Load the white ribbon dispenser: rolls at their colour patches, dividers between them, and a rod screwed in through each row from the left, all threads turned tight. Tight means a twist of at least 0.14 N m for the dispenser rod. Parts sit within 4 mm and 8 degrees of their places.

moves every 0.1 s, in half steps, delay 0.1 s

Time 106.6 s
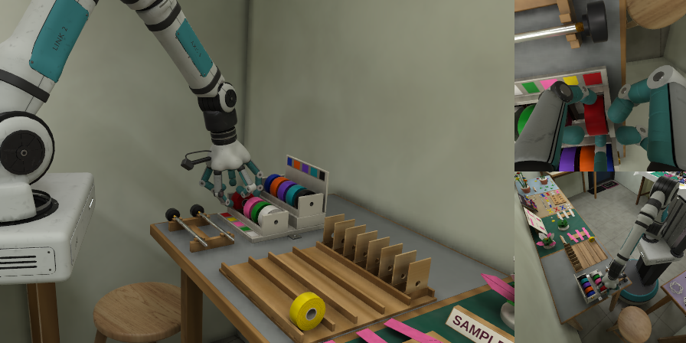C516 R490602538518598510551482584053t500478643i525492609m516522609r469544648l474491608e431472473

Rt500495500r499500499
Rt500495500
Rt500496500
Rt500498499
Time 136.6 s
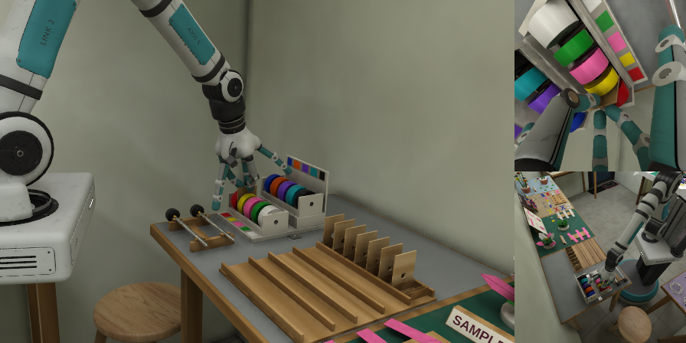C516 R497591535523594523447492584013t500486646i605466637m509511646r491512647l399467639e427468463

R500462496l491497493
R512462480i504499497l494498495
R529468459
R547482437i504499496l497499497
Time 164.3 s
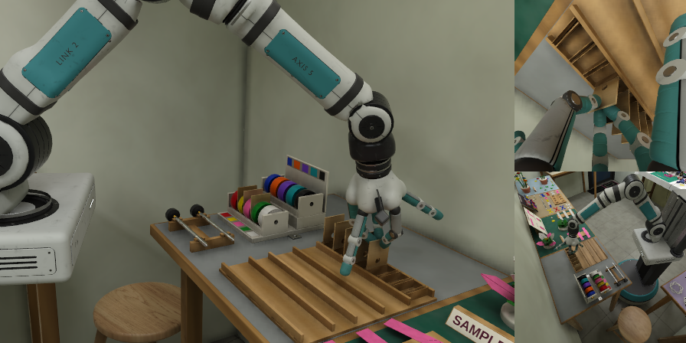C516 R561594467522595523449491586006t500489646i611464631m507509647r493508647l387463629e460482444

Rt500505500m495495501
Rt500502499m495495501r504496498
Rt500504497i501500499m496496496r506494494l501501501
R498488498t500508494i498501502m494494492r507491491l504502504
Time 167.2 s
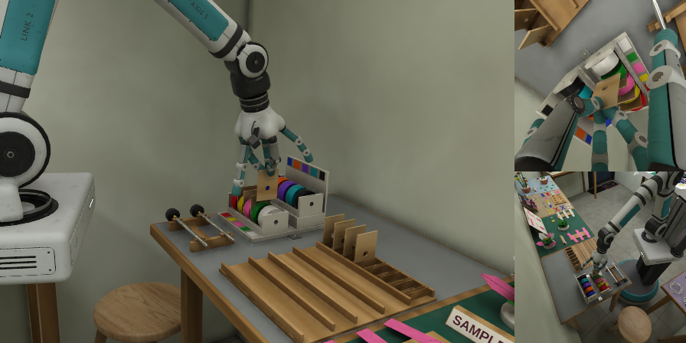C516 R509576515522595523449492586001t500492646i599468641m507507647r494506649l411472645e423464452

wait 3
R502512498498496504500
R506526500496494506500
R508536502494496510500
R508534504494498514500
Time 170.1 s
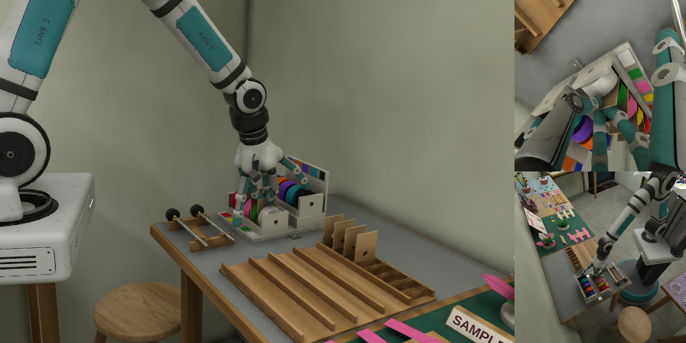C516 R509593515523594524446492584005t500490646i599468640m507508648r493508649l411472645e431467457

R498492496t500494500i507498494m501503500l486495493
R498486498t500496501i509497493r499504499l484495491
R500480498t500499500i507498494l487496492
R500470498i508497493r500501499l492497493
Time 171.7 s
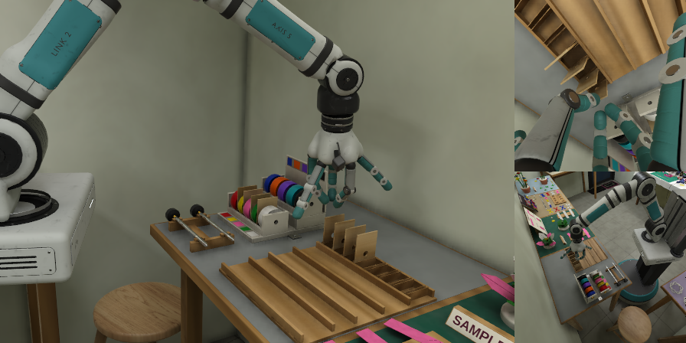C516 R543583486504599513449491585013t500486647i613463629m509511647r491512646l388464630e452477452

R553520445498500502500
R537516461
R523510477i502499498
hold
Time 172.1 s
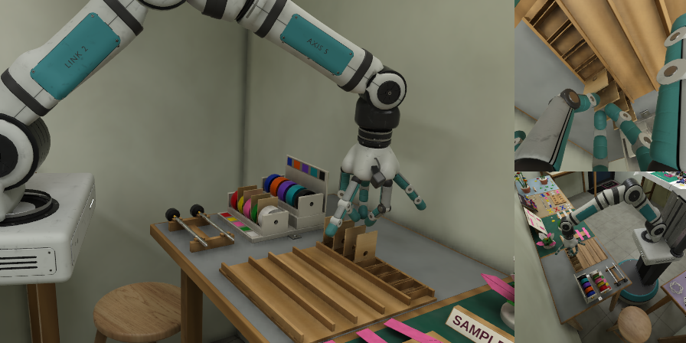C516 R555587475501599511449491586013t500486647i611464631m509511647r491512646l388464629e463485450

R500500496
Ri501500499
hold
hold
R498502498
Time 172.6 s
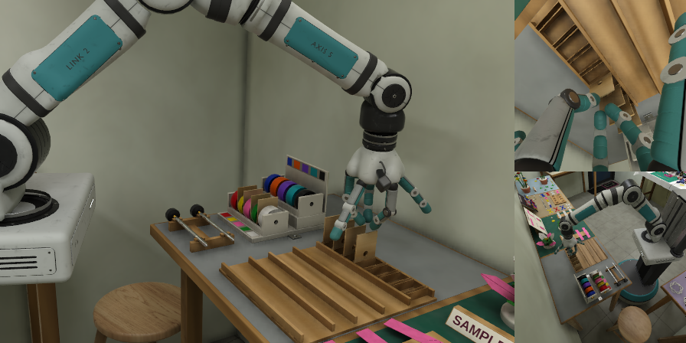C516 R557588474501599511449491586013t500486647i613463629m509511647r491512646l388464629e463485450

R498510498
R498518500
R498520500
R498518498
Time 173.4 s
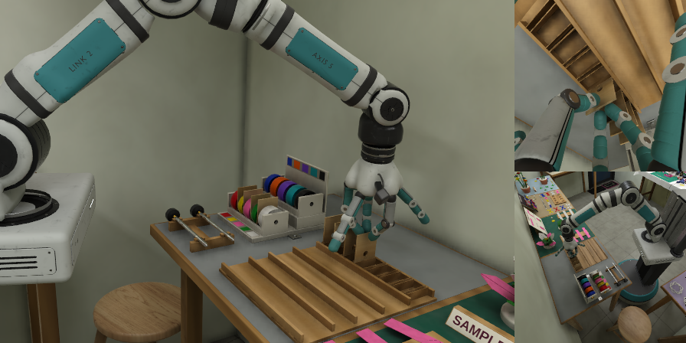C516 R557593474501599511449491586013t500486647i613463629m509511647r491512646l388464629e465487450

hold
R500500498t500502500m498498499r501499500
R500504498t500505500m496495499r503496500
hold
Rt500505500m497496500r503496500
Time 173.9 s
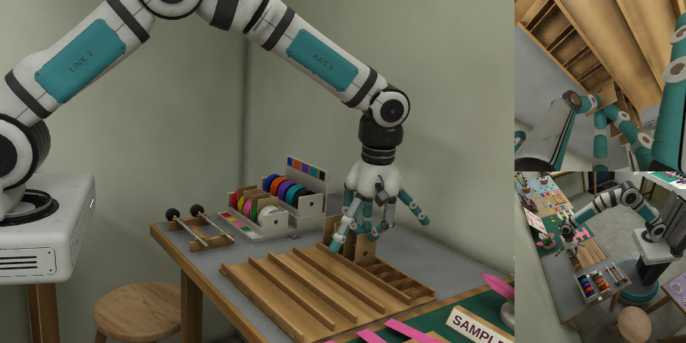C516 R557594474501599511449491586010t500488647i613463629m508510647r492511647l388464629e465487450

Rt500505500m496495502r503496500
Rt500500499m498499501r504495501
Rt500499499m499500498r505494501
R498496498t500504497i499500501m495495495r504496497
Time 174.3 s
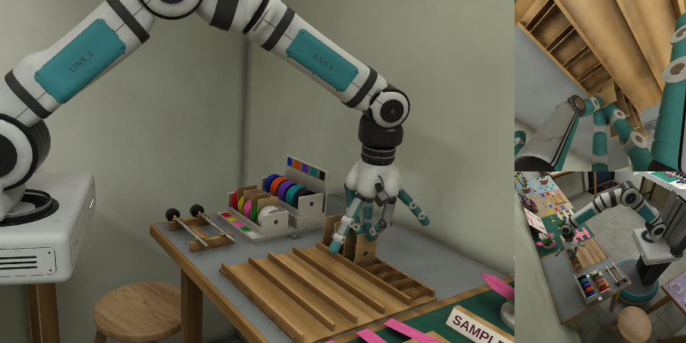C516 R557594474501599511449491586004t500491647i613463629m507507650r493508649l388464629e465487450

R498488498t500509496i496501504m493492494r505495493l504501503
R498476498t500512495i494502505m491491495r506494492l506502505
R498460500t500510495i494502506l506502505
R496446500i494502505m492491494l506502505
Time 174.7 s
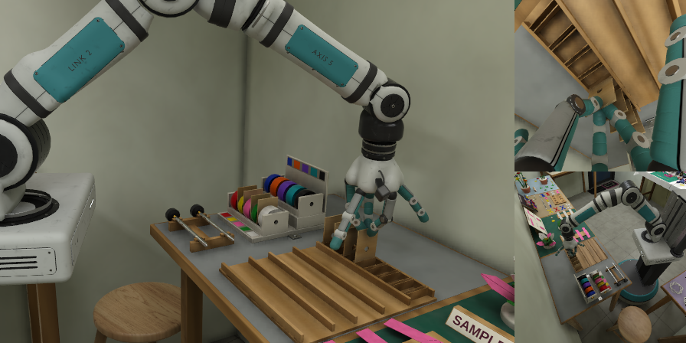C516 R557591474501599511449491586001t500492647i609465633m506506649r494507647l392465633e465487450

R492428500i494502505l506502505
R488416502i494502505l506502504
R482414516i494502504l506502504
R475424533l507502504
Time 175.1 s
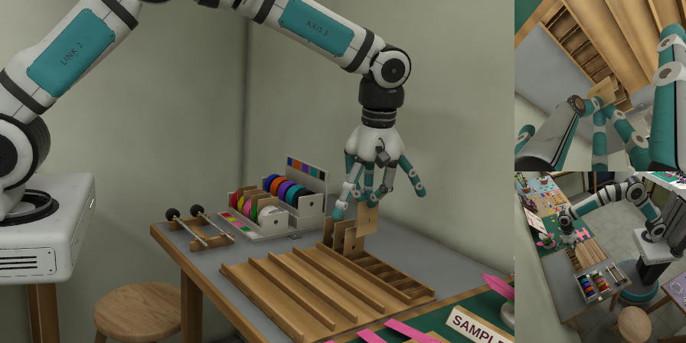C516 R555578474502599511449491586001t500492647i603467637m506506649r494507647l397467637e460482449

R465454559l507502504
R456482581i496501503l507502504
R454496591i494502503l505502503
R452498593i495501503l505501503
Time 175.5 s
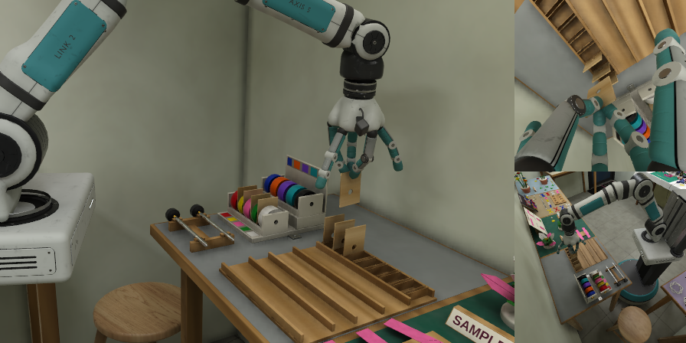C516 R547567489502599511449491586001t500492647i598468641m506506649r494507647l406469642e453477453

R452498593i499500500l504501502
R452498591i498501501
R454498591i498501501l502501501
R454498591
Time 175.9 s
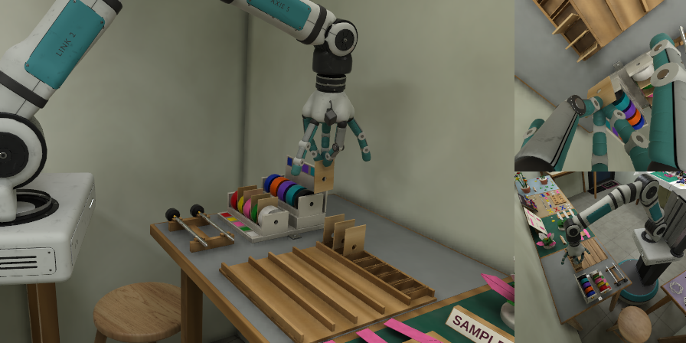C516 R537567510502599511449492586001t500492647i594469643m506506649r494507647l410471645e448476459

R454498591i498501501
R452498591
R452498591i498501501
R454498589
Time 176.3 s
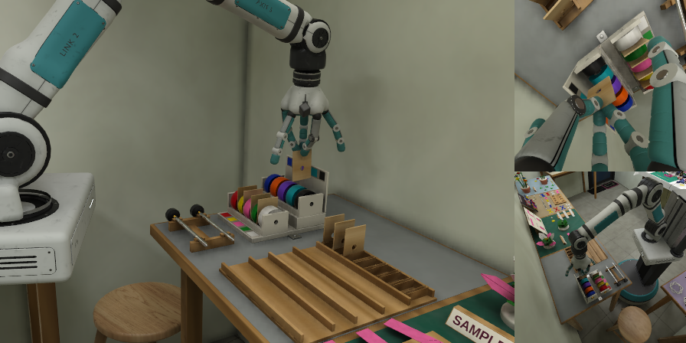C516 R526567530502599511449492586001t500492647i592470644m506506649r494507647l411471645e445476466

R458500577
R465504563i499500500
R475506541i499500500
R485506524i499500500
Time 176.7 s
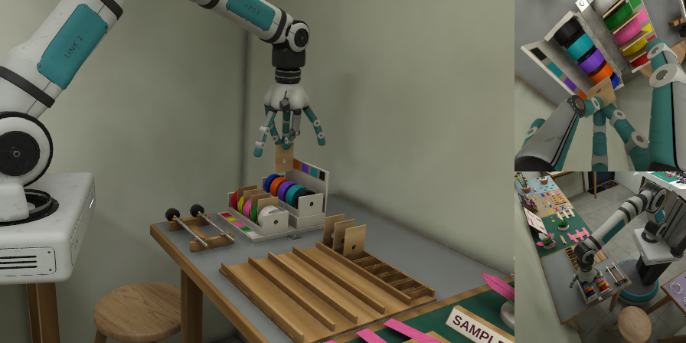C516 R519568545501599511449492586001t500492647i590471645m506506649r494507647l411471645e443478473

R494504508
hold
hold
R496510498500502500500
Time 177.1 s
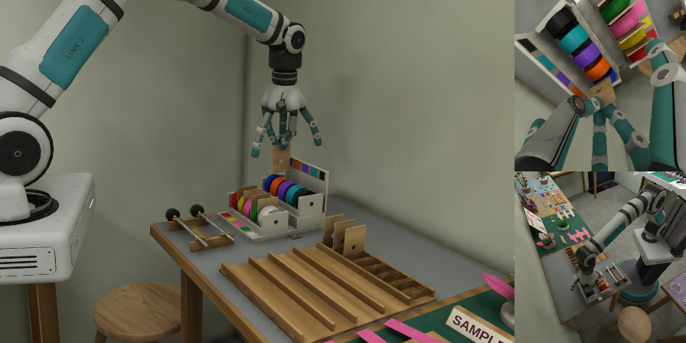C516 R517569548501599511449491586001t500492647i589471645m506506649r494507647l411471645e443479475

R494524496500504500500
R490534494504502494500
R490534494508500488500
R490530494508500486500
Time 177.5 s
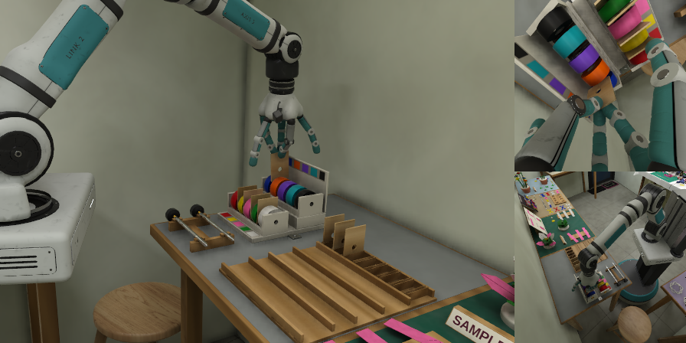C516 R516575548504599513450491586001t500492647i589471645m506506649r494507647l411471645e443479475

R492528494506500490500
R494524496502500494500
R498518498
R496510498500500502500
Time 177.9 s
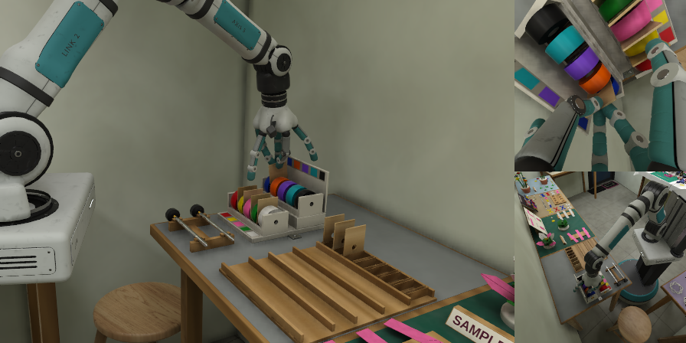C516 R515581547510598516450491586001t500492647i589471645m506506649r494507647l411471645e441477473

R496502496498500504500
R502500498494500510500
R506504502492500516500
R510508504492500518500
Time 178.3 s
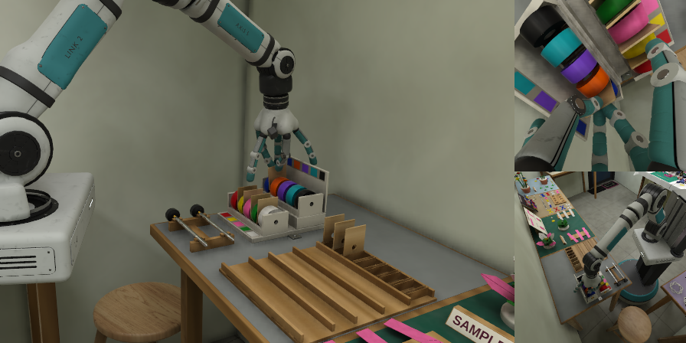C516 R515583547505599513450491586001t500492647i589471645m506506649r494507647l411471645e442479475

R510508504492500514500
R506506502
R502504500
R500502498
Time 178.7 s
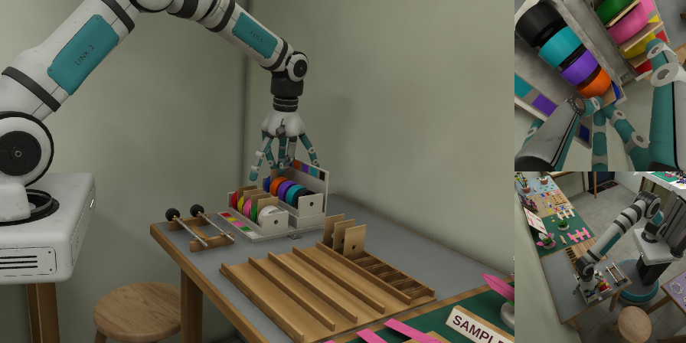C516 R517585548497600508451492587001t500492647i589471645m506506649r494507647l411471645e448485479

hold
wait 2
R498498498t500505497m496495497r503497497
R498500498t500501500m500499500r500499500
Rt500499500m501501499r500501500
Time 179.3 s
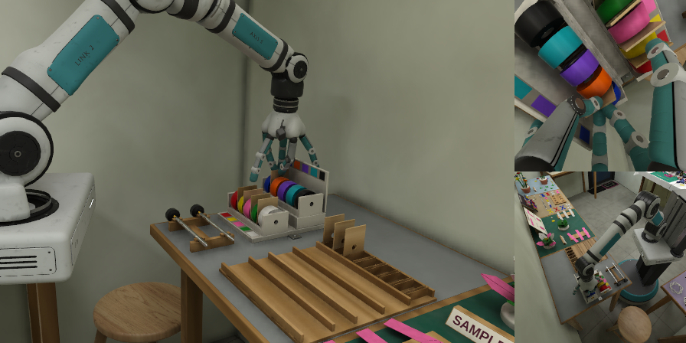C516 R517585548497600508451491587002t500492647i589471645m506506649r493507647l411471645e448485479

R498498498r500501500
R498496498t500499499m500501498r500501499
Rt500499499m500501499r499501499
R498494498t500495500i502499499m502504500r497503500l498499499
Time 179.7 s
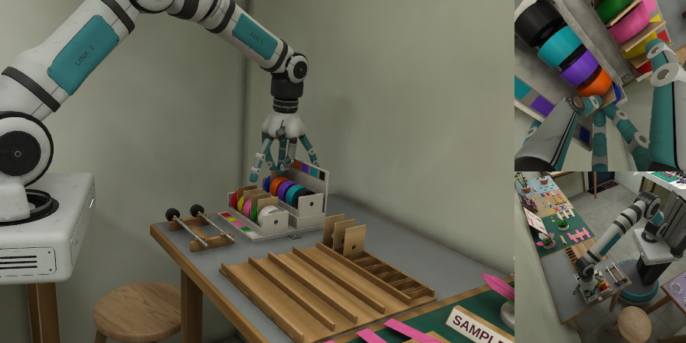C516 R517586548497600508451492587005t500490647i589471645m507508648r493509647l411471645e448485479

R498492498t500494500i512496493m502505500r498503500l488496494
R498486498t500496500i513496492m502504499r499503500l487496492
R498480498t500499500i513496492m501502499l487496492
R498470498i511496492m500500499l488496491
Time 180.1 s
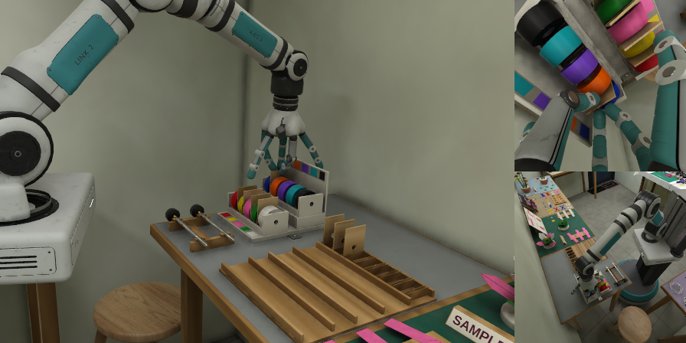C516 R517584548497600508451491587013t500485647i597468640m509512647r491511647l402468641e448485479

R500462494i509497494r501500500l490497492
R508462478i508497494l492497493
R519468458i505498495
R527482435l497499497
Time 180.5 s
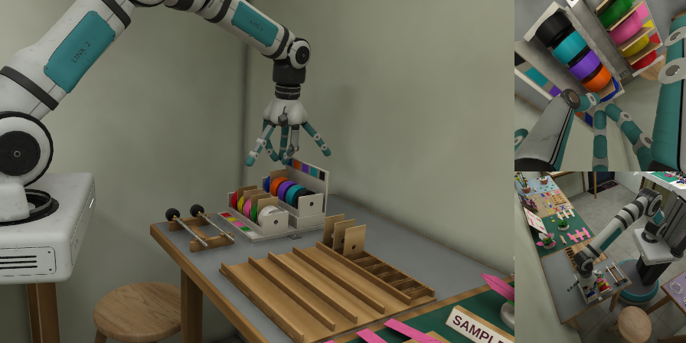C516 R518577546497600508451492587013t500485647i611464631m509512647r491512647l390464631e447483477

R532494417502500498500i502500498
R536500407i504499496
R536500405500498498500i504499496
R536500405500498498500
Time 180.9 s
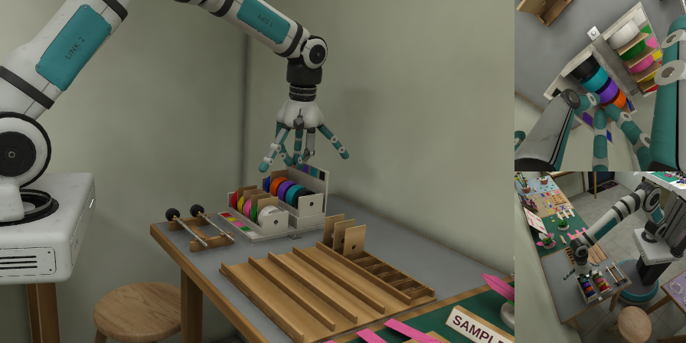C516 R526576528498600509451491587013t500485647i610464632m509512647r492512647l388463629e447479469

R536500405i504499496
R538500405502500496500i504499496
R538500407
R538500407500498496500
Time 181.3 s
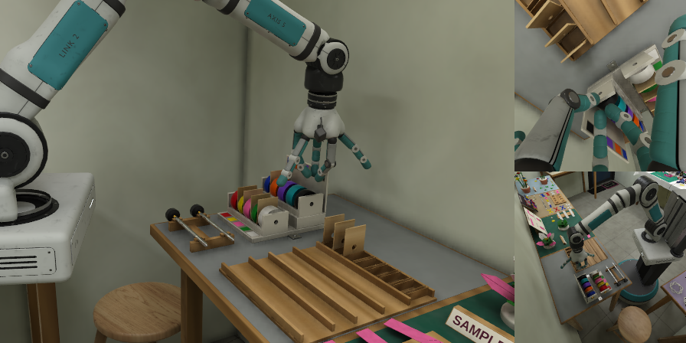C516 R535576508500599511450491586013t500485647i610464632m509512647r492512647l388463629e449477461

R538506409
R542520415500500498500
R546534425
R543540441
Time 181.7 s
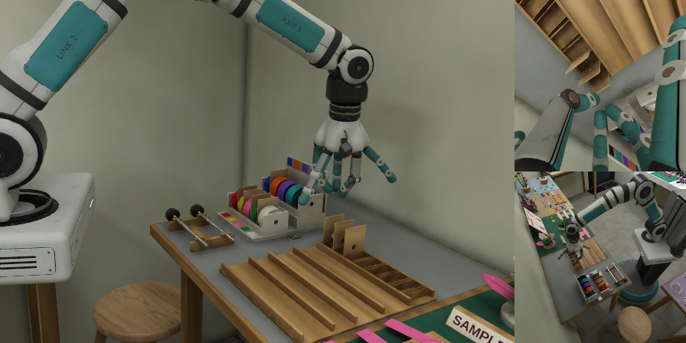C516 R544579490501599511449491586013t500485647i610464631m509512647r492512647l388463629e453478455

R537538457
R525528473
R512518482
R504506492
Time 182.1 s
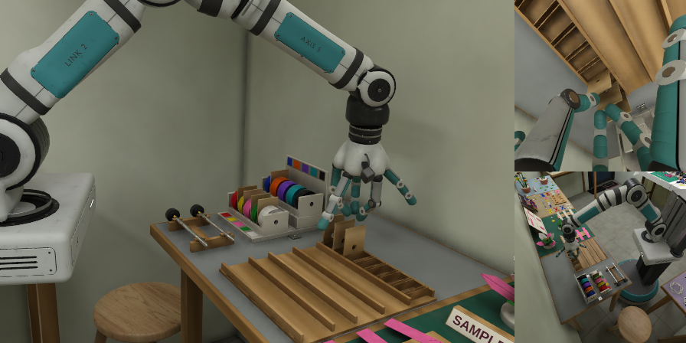C516 R552587482501599511449491586013t500485647i610464631m509512647r492512647l388463629e460483452

hold
hold
hold
R500504498
R500510498
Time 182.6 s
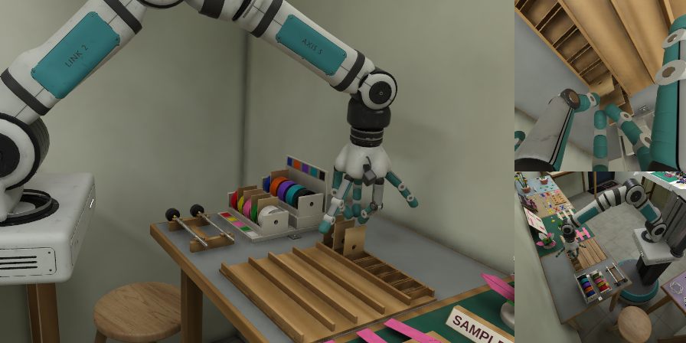C516 R552588481501599511450491586013t500485647i610464631m509512647r492512647l388463629e461483452

R498516498
R498520498
R498520498500498498500
R498514498
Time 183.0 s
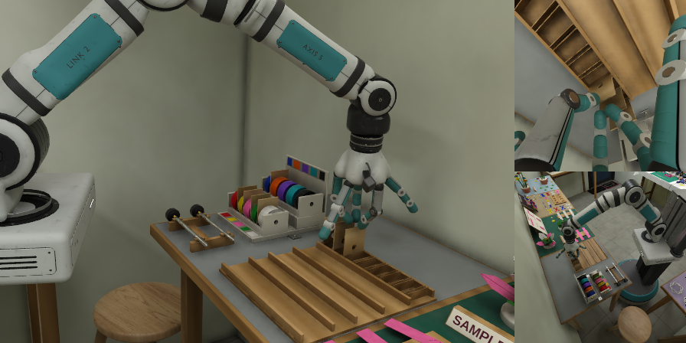C516 R552591481501599511450491586013t500485647i610464631m509512647r492512647l388463629e462485453

R498506498
hold
hold
hold
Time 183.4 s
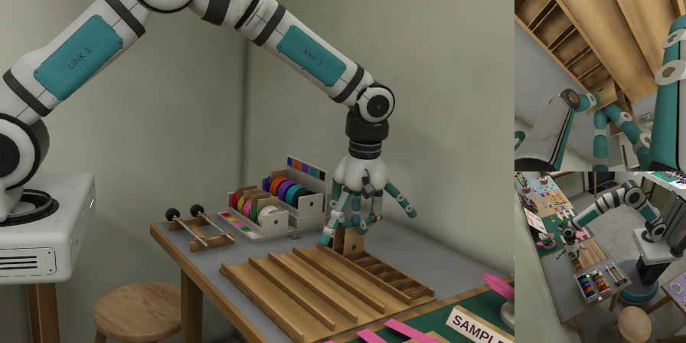C516 R553594481502599511449492585013t500485647i610464631m509512647r492512647l388463629e463485453

R498500498t500504500i502499498m498497500r502497500
R498502498t500505500m497496500r503495500
R498502498t500506500m497496500
Rt500506500m496496500r504495500
Rt500506500m496495501r505494502
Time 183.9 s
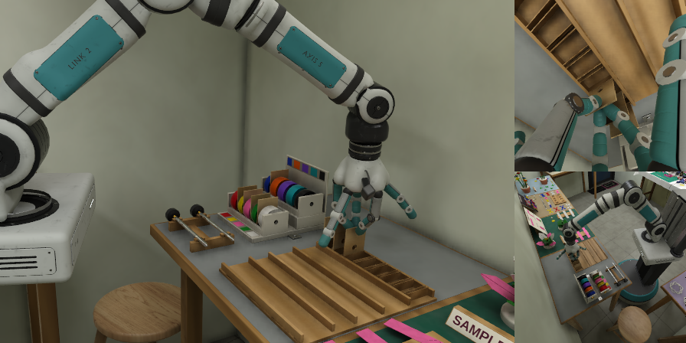C516 R553594481502599511449492585005t500491647i610464631m507509647r493508648l388463629e463485453

Rt500500499m495495502r504496501
Rt500504497m497496496r504495495l500500501
R498498498t500507495i499500500m495494493r506492491l502501502
R498488498t500511494i496501504m494493491r507492490l506502505
